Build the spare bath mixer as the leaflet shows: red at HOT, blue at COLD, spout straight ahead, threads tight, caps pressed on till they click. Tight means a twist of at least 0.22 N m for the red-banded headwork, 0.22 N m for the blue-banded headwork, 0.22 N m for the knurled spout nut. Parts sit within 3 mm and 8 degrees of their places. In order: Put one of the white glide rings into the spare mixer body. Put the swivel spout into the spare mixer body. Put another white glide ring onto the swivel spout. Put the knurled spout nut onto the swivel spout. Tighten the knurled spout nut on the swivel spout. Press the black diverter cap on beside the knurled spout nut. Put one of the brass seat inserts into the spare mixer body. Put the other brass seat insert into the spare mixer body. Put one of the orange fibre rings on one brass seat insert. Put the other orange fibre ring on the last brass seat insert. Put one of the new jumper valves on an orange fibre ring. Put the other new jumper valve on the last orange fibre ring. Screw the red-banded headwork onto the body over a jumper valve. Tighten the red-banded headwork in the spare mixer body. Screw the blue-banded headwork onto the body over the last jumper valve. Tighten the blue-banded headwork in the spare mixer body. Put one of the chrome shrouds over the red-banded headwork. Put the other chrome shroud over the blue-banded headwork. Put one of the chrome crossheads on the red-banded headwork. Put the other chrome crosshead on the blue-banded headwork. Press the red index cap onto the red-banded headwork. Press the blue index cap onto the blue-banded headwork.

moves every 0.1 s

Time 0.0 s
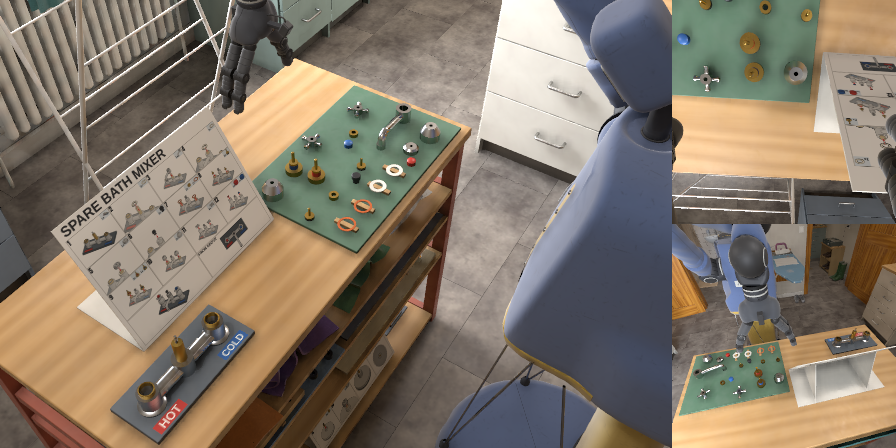C548 R462718550500600500443500418152t500408677i515590678m485590678e572619572

R500499498
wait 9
R501496499
R501490499e498494500
R501482498e497486500
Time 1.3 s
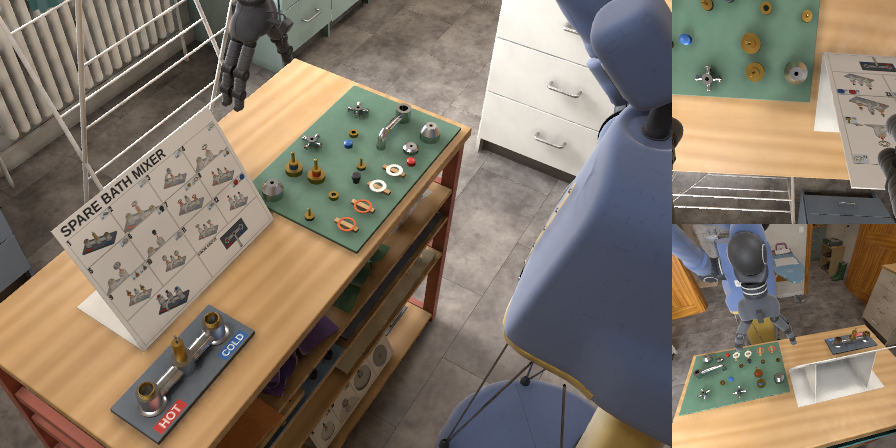C548 R462715551500600500443500418152t500408677i515590678m485590678e572618572

R500475498e497480499
R500473498e497479498
R500474498e497479498
R501476498e497480499
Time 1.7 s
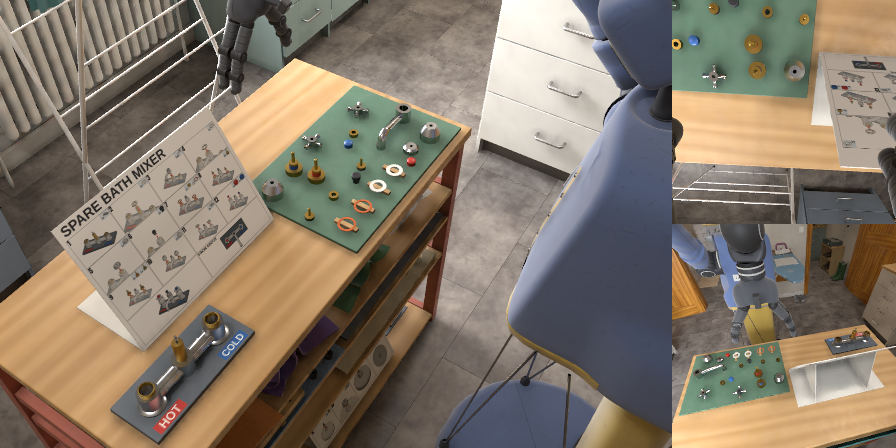C548 R462705550500600500443500418152t500408677i515590678m485590678e572608572

R501479499e497481500
R500478499e497481500
R500477498e496481500
R500478497e496481500
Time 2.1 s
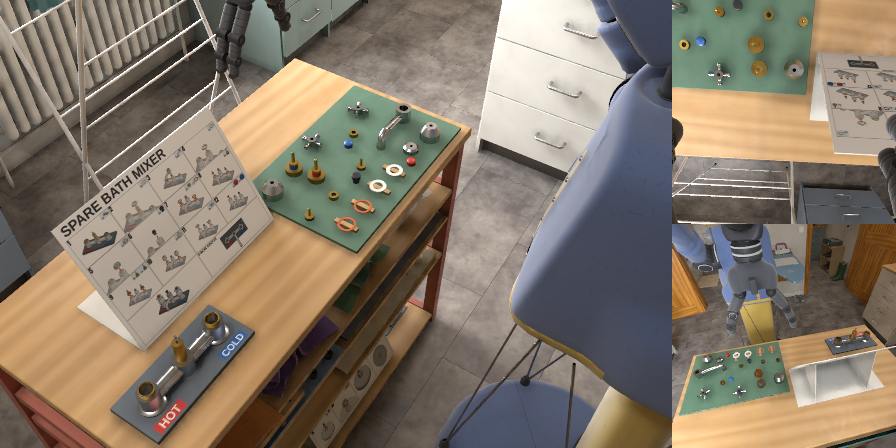C548 R462696550500600500443500418152t500408677i515590678m485590678e572599572

R501484498e496484502
R501492499e496492502
hold
hold
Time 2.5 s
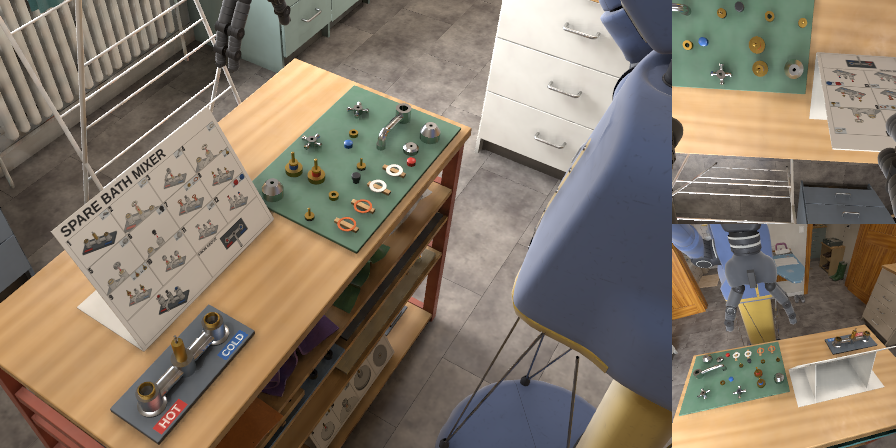C548 R462693551500600500443500418152t500408677i515590678m485590678e572594573

hold
hold
hold
B497506500
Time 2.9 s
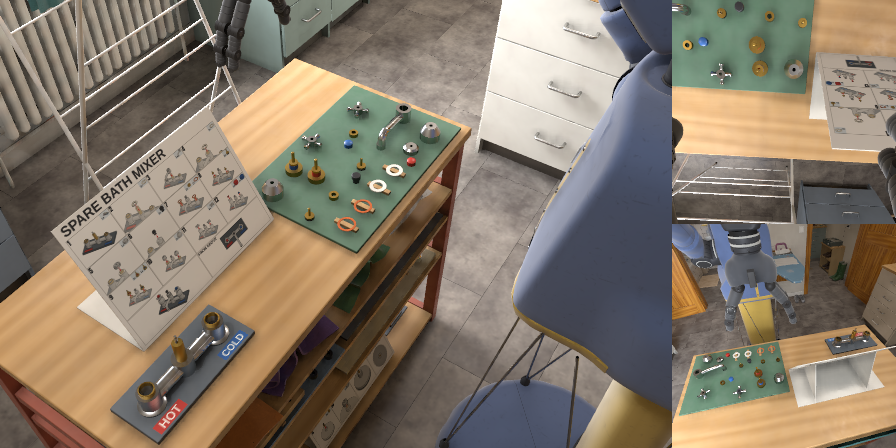C548 R462693550500600500443500418152t500408677i515590678m485590678e572594573

B492518500
B486532500
B481544500
B477552500
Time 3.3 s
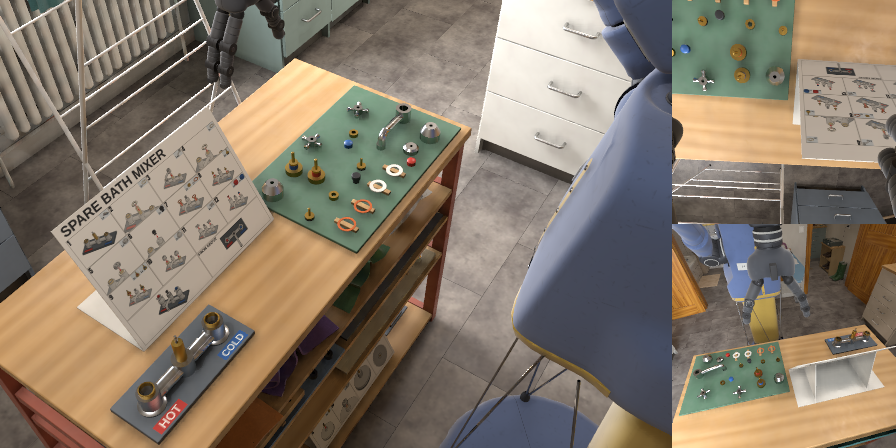C548 R459693534500600500443500418152t500408677i515590678m485590678e569594559

B476555500
B477554501
B479549501
B482540500
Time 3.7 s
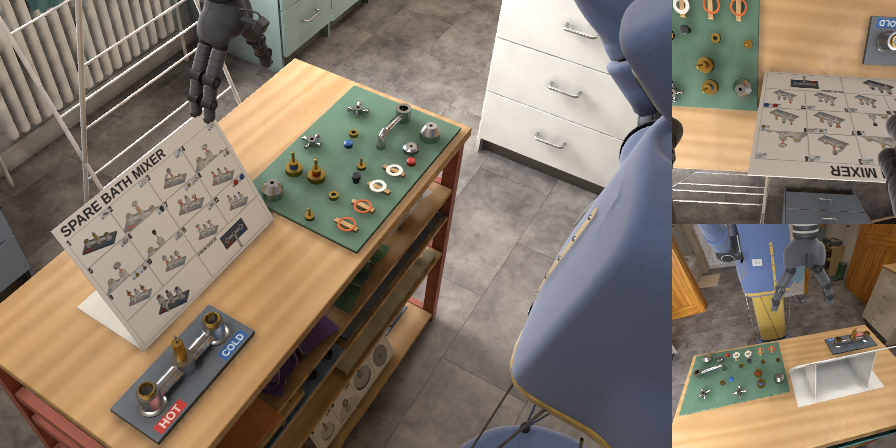C548 R454693511500600500443500418152t500408677i515590678m485590678e565594536

B488527500
B494513500
hold
R502499503 B500501500
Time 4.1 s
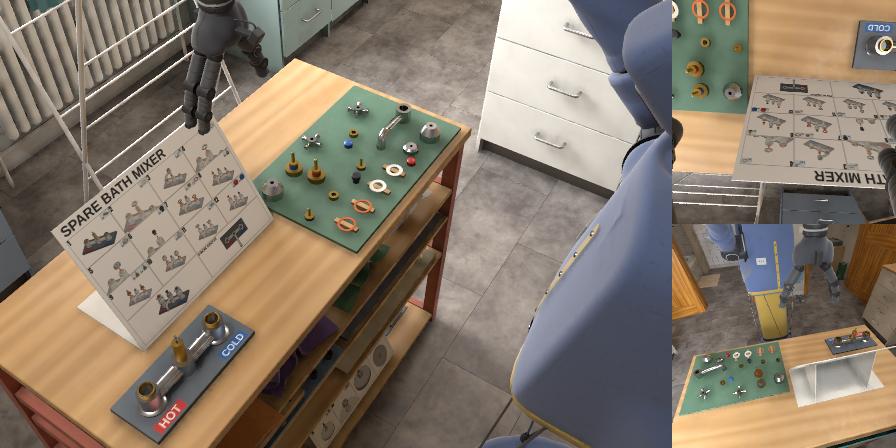C548 R453693506500600500443500418152t500408677i515590678m485590678e564594529

B500502500
B499503500
B498503500
B498504500
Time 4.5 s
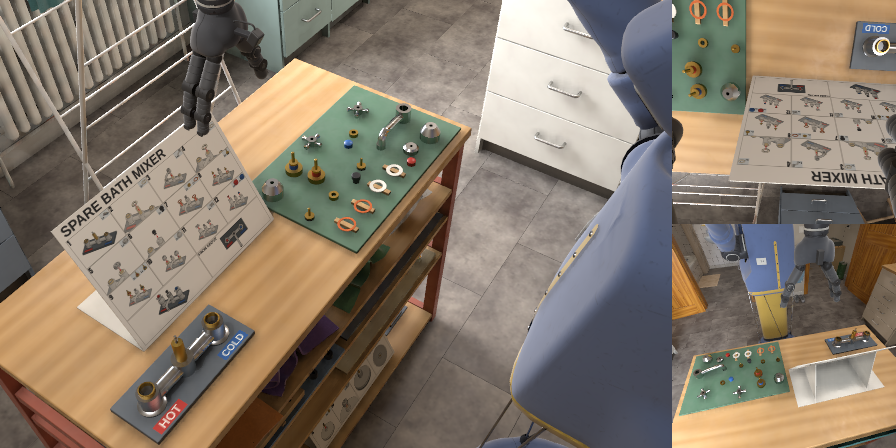C548 R453693504500600500443500418152t500408677i515590678m485590678e563594527

B498505500
B497506500
B497506500
B497507500
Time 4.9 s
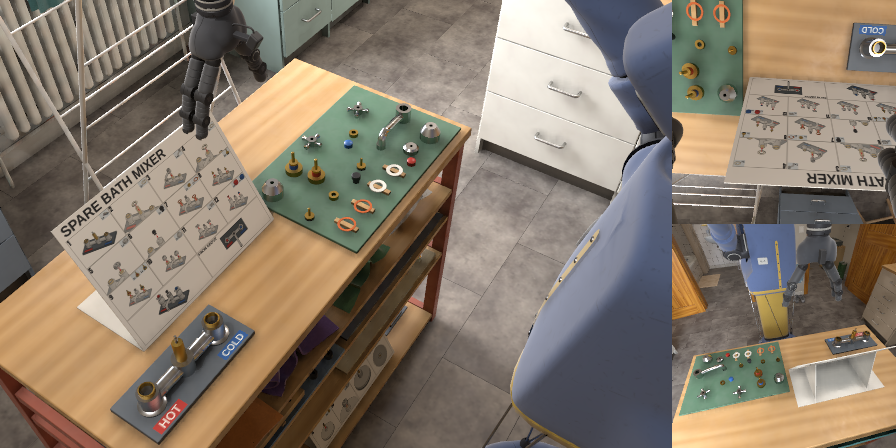C548 R453693502500600500443500418152t500408677i515590678m485590678e563594525

B497508500
B496509500
B496509500
B496510500
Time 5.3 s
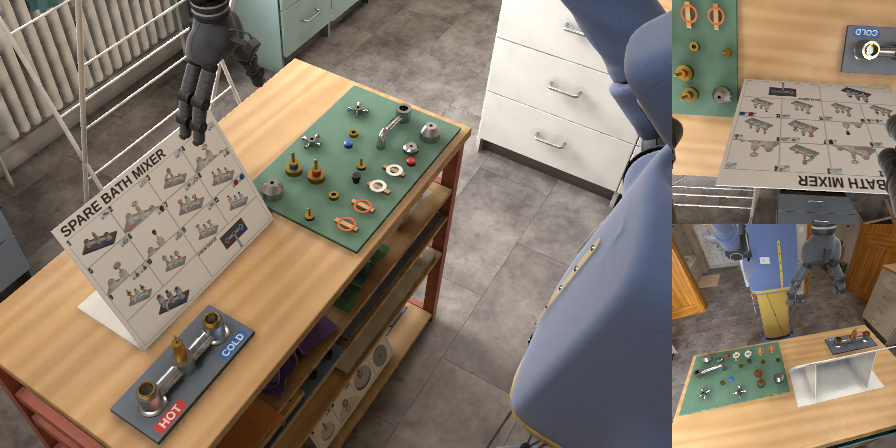C548 R452693498500600500443500418152t500408677i515590678m485590678e562594521

B496510500
B495510500
B495510500
B496510500
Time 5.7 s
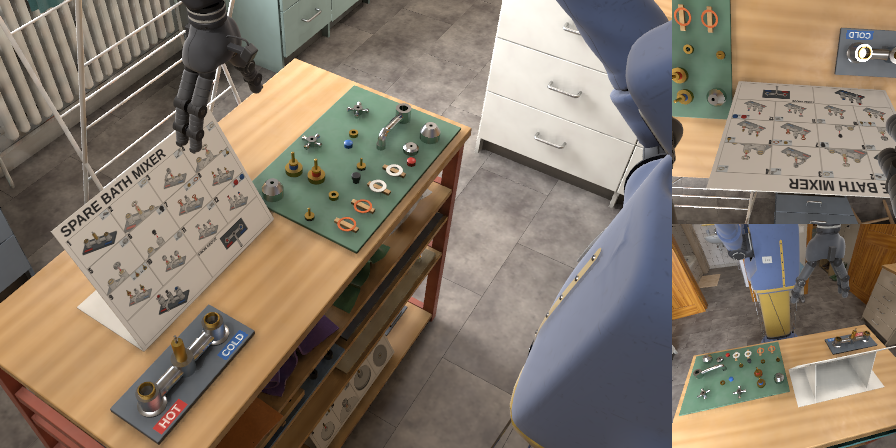C548 R451693493500600500443500418152t500408677i515590678m485590678e561594516

B496510500
B495510500
B495510500
B496510501
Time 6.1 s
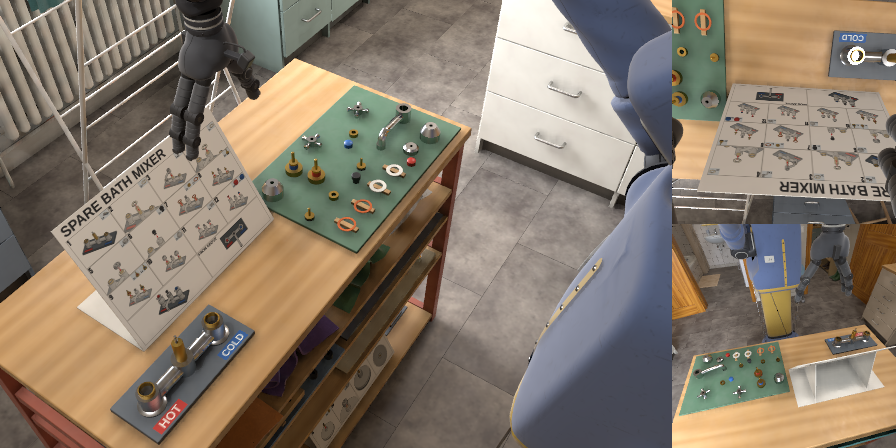C548 R450693489500600500443500418152t500408677i515590678m485590678e561594512

B496510500
B496509500
B496509500
B496508500
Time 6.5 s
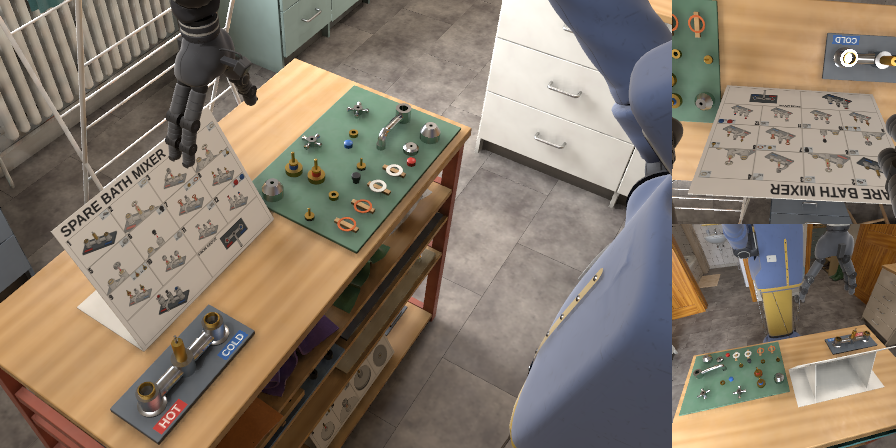C548 R449693485500600500443500418152t500408677i515590678m485590678e560594507

B497508500
B497507500
B497506500
B498505500
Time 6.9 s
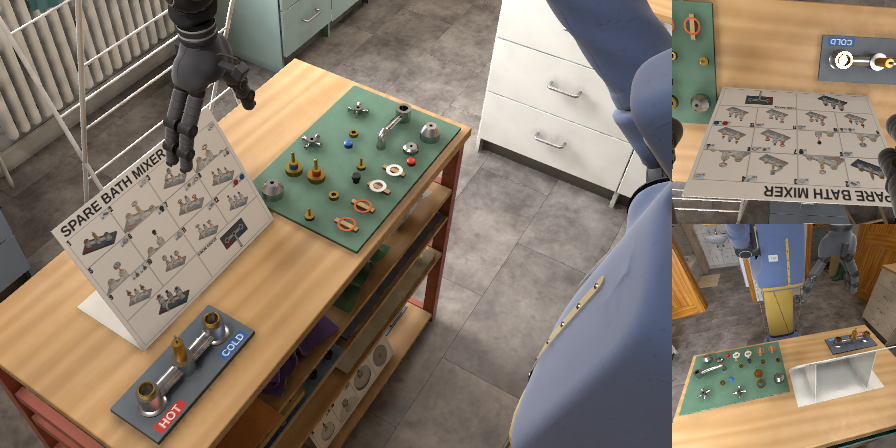C548 R449693482500600500443500418152t500408677i515590678m485590678e559594504

B498505500
B498504500
B499503500
hold
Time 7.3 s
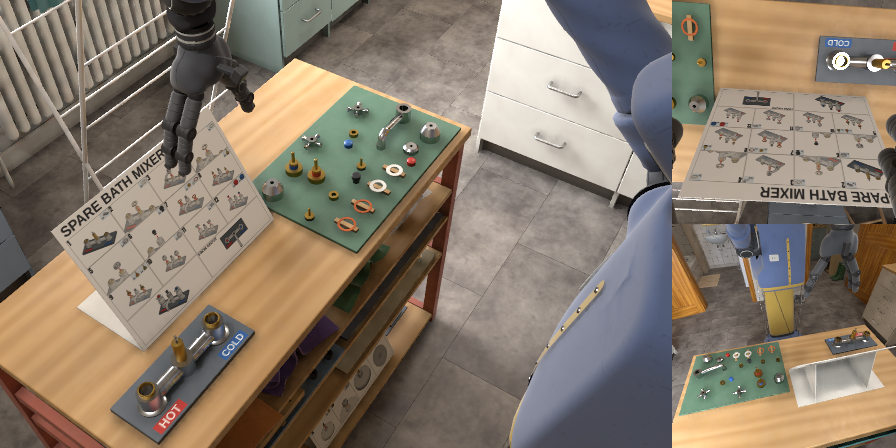C548 R448693480500600500443500418152t500408677i515590678m485590678e559594503

B499501500
hold
hold
hold
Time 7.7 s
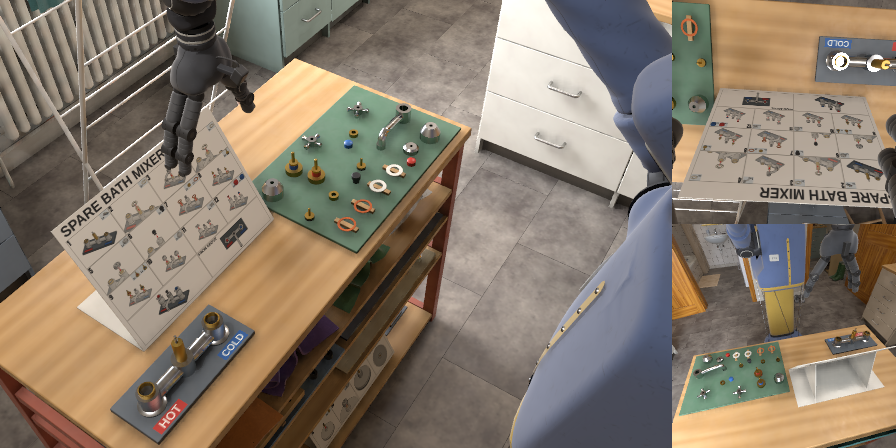C548 R448693480500600500443500418152t500408677i515590678m485590678e559594502

hold
hold
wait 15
B500500508
B500500522
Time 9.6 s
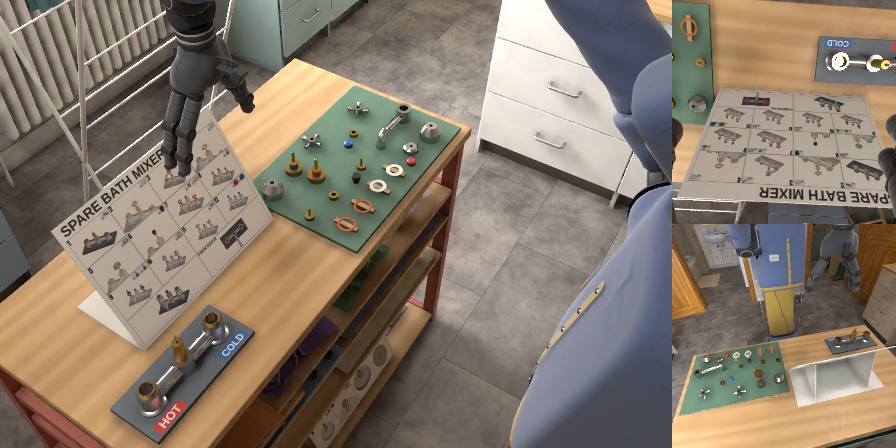C548 R448693479500600500444499417152t500408677i515590678m485590678e558594502

B500500533
B500500533
B500500520
hold
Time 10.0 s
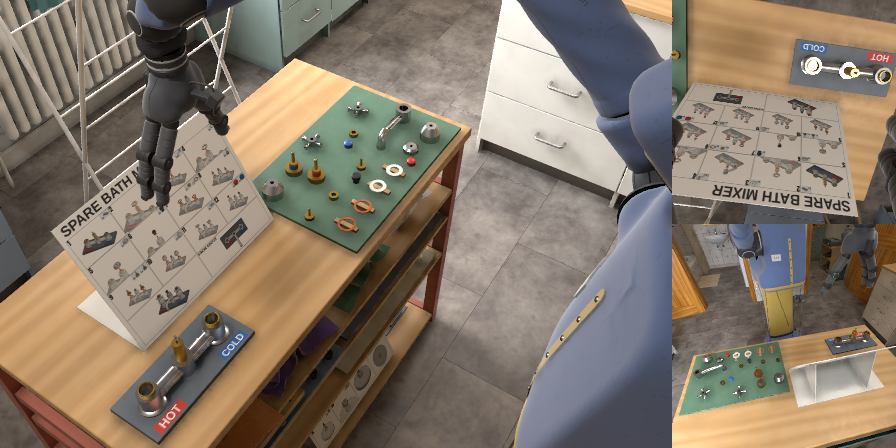C548 R440693463500600500451500413152t500408677i515590678m485590678e548594496

hold
hold
hold
hold
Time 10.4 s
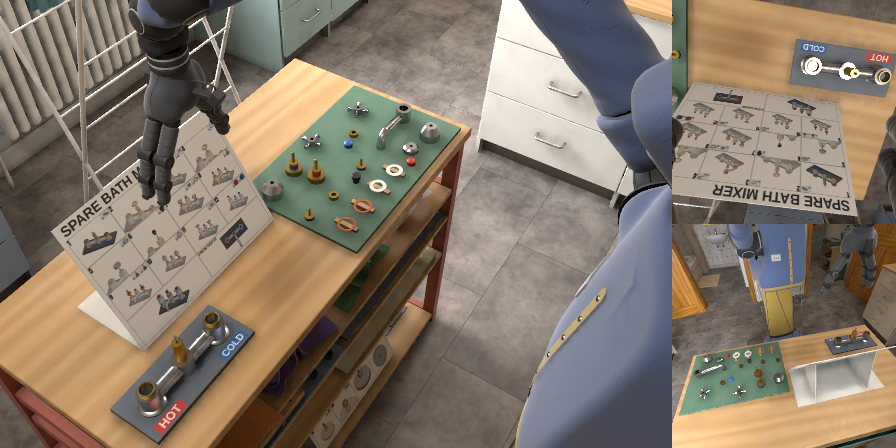C548 R440693464500600500451500413152t500408677i515590678m485590678e548594496

hold
hold
hold
R509504506t500502500i500498500m500498500
